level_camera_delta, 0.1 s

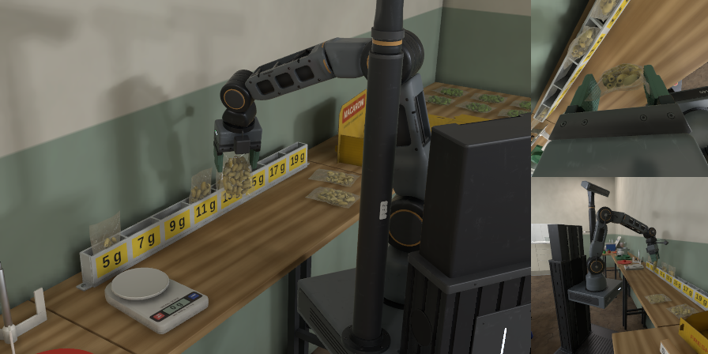R -66 587 1468, -8 96 28, 96 0 28, 68. Base. Camera 758, 0 39 92, 100 0 0

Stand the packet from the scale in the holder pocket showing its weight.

R528499550501487500499 B500500500
